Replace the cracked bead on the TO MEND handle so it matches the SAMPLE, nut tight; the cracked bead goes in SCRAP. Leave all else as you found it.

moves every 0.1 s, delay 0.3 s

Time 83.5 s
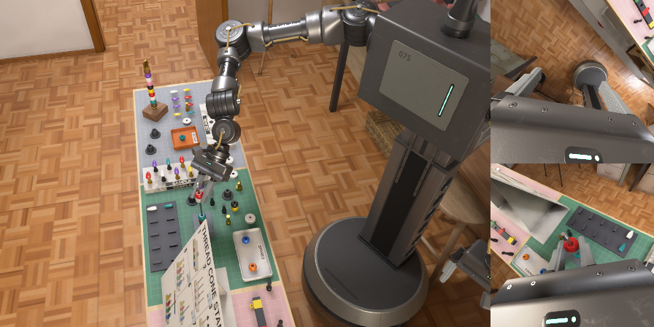C548 R465757440460571442417500556024e493688541 L606695335500600500438500578110e665611347

R500514500
R500509500500499500513
hold
hold
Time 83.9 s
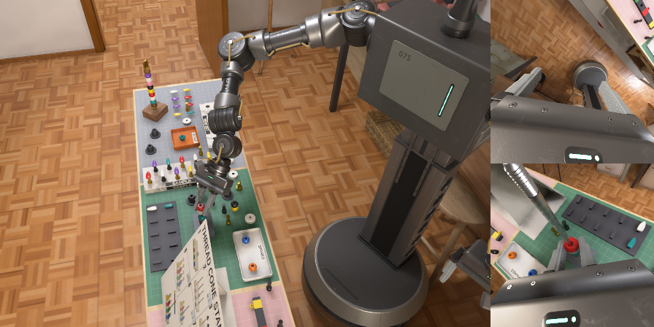C548 R465769440460571442417500556024e494693539 L606695335500600500438500578110e665611347

hold
hold
hold
R505498507501501499500
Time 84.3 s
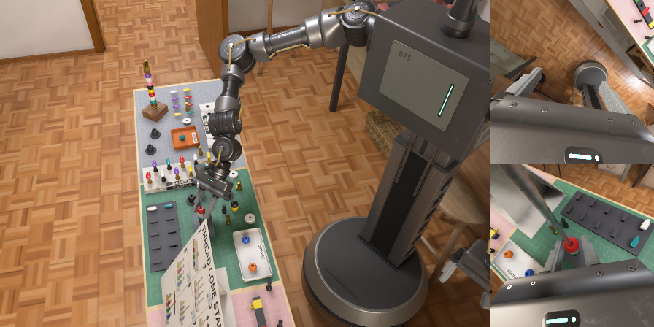C548 R465771440461571441417500556037e495695539 L606695335500600500438500578110e665611347

R510496515502503499500
R515495521504505497500e498489513
R519496524506507495500
R521500521507509494500
R524507518507509494500
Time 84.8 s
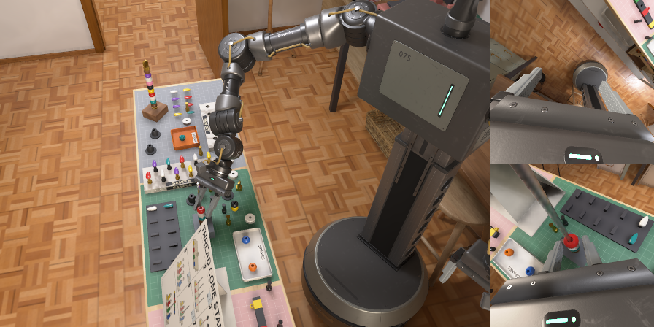C548 R467770442460572443418500557037e495694541 L605695335500600500438500578110e665611347

R529514518508510493500
R533518520509512492500
R532519520509512492500
R528519517508511492500
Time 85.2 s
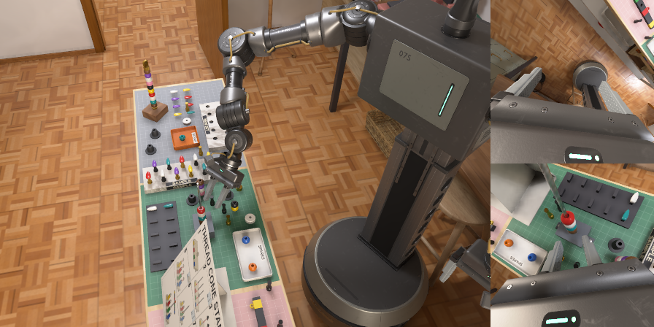C548 R476771451460579454425500566037e494692542 L606695335500600500438500578110e665611347

R520516512
R513514508502503497500
R507509505
hold
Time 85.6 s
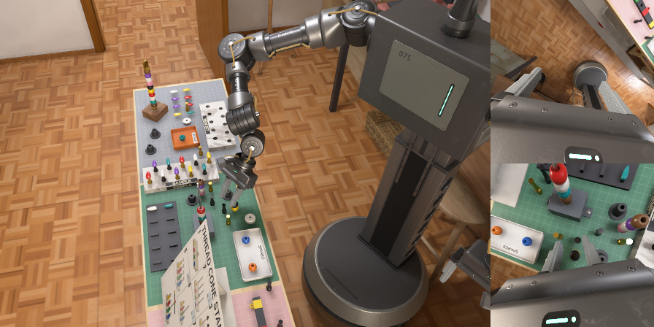C548 R486777458462587467435500576037e494694538 L606695335500600500438500578110e665611347

hold
hold
hold
hold
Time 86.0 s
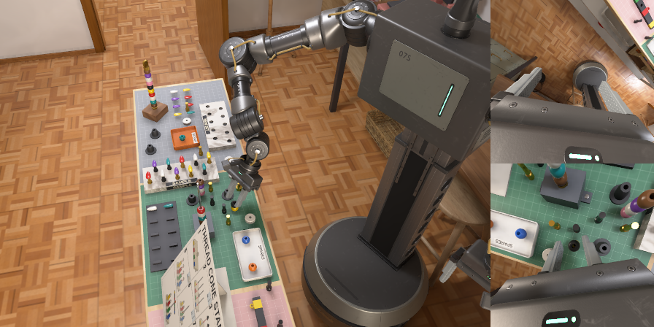C548 R490781460464588470437501577037e495696538 L606695335500600500438500578110e665611347

R499511500
R499521500
R500526500
R501522500
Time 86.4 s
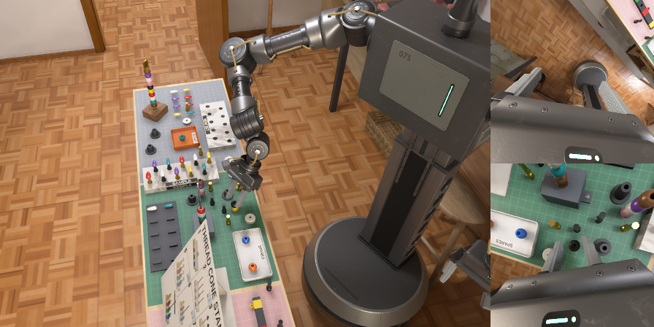C548 R490781460464588470437500577037e495697538 L606695335500600500438500578110e665611347

R501514500
hold
hold
R500500501500500500463
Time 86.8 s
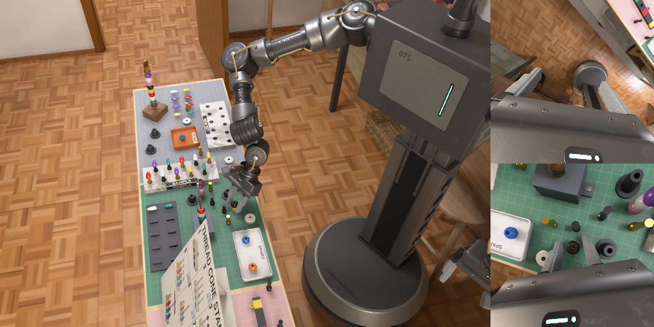C548 R490790459464588470437500577037e497701537 L606695335500600500438500578110e665611347

hold
hold
hold
hold
